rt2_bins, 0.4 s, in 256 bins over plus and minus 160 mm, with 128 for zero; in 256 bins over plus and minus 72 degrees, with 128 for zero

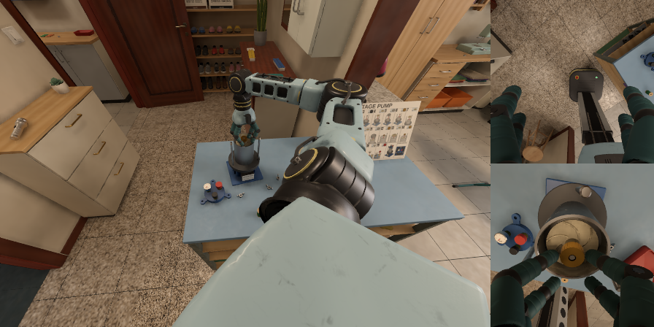R 381 -501 235, -14 10 -99, -54 -84 0, 29, tips 19 -23 131, 19 23 131, -19 23 131, -19 -23 131. L 441 181 560, 0 0 -100, 0 -100 0, 112, tips 19 66 131, 19 -66 131, -19 -66 131, -19 66 131. Base. Head -57 50. Camera 96 -66 697, 35 -54 -77, -83 -55 0

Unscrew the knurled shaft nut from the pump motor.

0 129 129 128 128 128 114 234 128 129 128 128 126 128 128 124 128 128 132 128 128 128 128 128 128 128 0 128 128 128 128 128 128 128 128 128 128 128 128 128 128 128 128 128
